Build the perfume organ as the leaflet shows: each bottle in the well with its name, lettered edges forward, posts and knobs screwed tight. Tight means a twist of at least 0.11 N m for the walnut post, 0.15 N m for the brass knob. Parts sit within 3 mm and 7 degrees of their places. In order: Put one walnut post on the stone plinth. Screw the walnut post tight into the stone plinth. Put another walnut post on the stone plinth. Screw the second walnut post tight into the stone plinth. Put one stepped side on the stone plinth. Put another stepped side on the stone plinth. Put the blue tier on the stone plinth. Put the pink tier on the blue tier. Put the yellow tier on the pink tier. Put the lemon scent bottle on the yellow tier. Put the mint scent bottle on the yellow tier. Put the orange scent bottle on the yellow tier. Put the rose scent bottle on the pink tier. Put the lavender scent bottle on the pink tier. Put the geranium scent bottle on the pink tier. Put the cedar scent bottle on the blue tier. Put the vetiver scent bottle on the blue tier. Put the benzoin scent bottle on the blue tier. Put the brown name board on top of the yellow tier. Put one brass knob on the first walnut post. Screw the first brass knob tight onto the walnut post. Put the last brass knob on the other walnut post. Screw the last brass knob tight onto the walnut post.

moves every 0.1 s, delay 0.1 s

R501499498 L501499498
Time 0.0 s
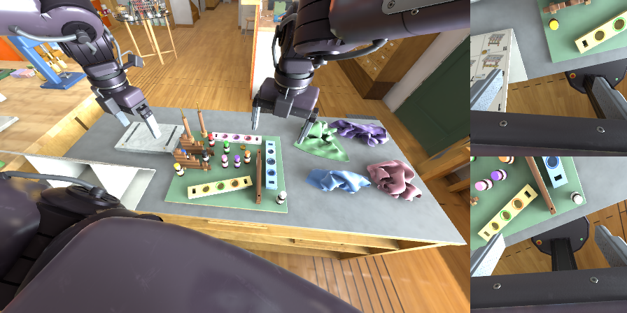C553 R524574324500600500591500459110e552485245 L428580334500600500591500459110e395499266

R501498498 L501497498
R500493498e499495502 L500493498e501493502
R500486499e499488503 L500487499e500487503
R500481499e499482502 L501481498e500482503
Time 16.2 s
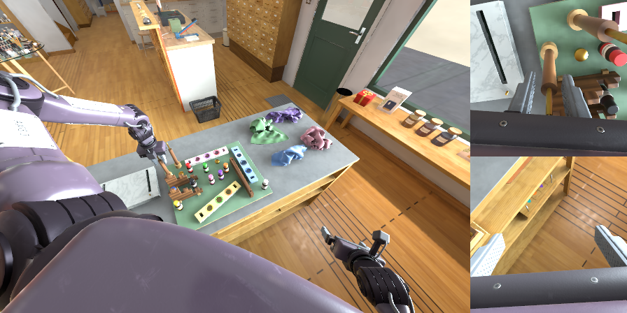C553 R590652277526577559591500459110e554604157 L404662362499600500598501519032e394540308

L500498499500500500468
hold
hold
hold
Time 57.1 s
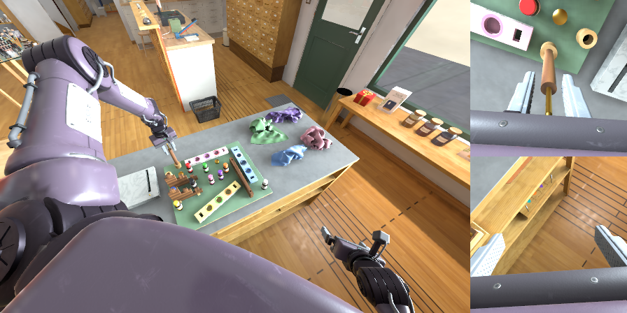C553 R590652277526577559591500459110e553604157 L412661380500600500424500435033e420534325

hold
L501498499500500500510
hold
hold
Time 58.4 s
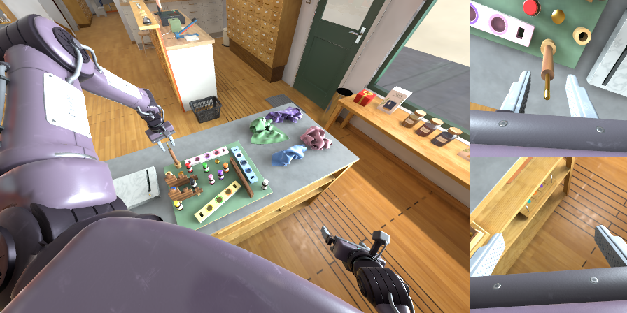C553 R590652277526577559591500459110e553604157 L412650379500600501424500435043e418528321

L501475497
L501481498499499500500
L501488498e497496496
L500494498500500500500
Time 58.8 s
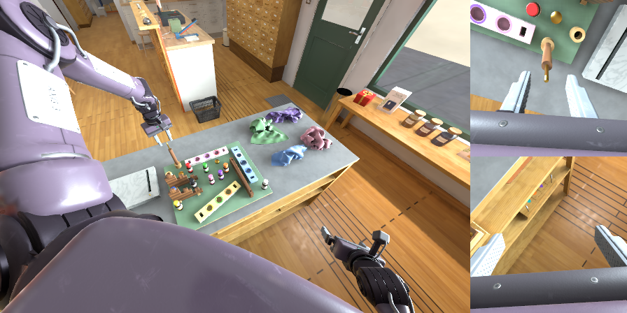C553 R590652277526577559591500459110e553604157 L412641379500600500425500434043e417520318

hold
hold
hold
L501509501500500500489
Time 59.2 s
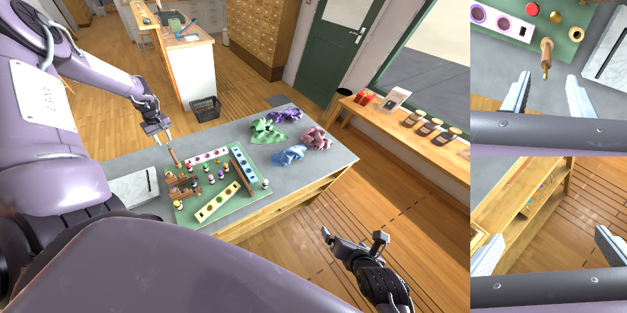C553 R590652277526577559591500459110e554604157 L412640378500600500425500434043e416520317

L501520503
L500527502
L500529502
L500529500
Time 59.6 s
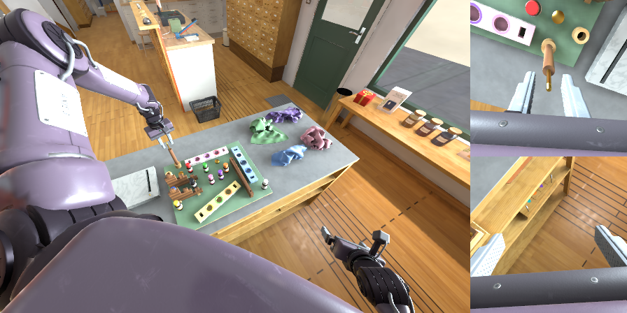C553 R590652277526577559591500459110e553604157 L412650380500600499425500434032e417526320

L500527499
L500520498e508514507
L500509498e508506505
hold
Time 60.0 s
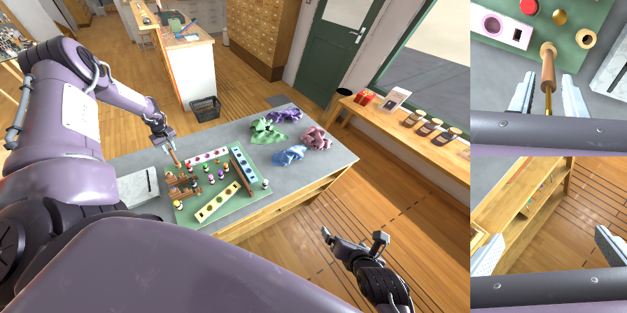C553 R590652277526577559591500459110e554604157 L412661380500600499425500434032e419535324

hold
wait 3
L501499498500500500510
hold
hold
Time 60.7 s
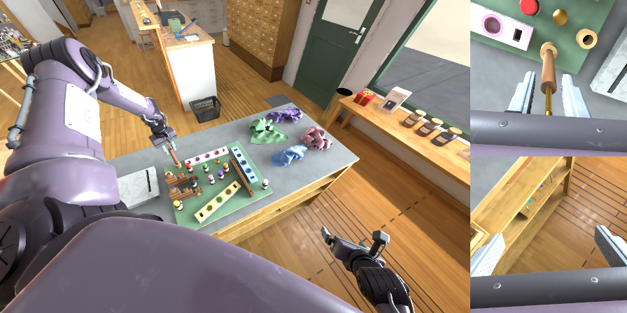C553 R590652277526577559591500459110e553604157 L412661380500600500425500434032e420535324

hold
hold
hold
L500497499
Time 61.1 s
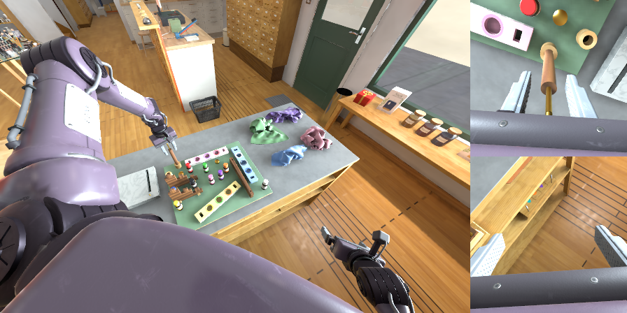C553 R590652277526577559591500459110e553604157 L412661380500600500425500434042e420535324

L500489498
L501480497
L502474497
L501471496
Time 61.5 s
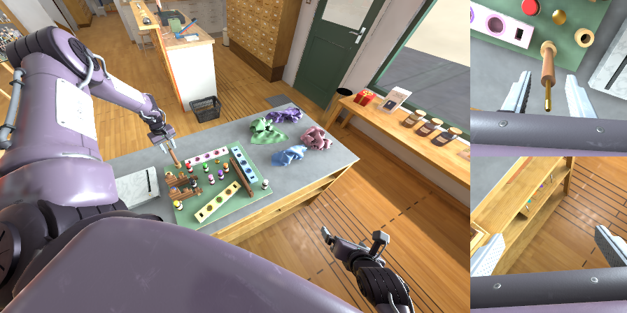C553 R590652277526577559591500459110e553604157 L412655379500600500425500434042e419531323

L501471496
L501473496e493485490
L500478497
L500484498
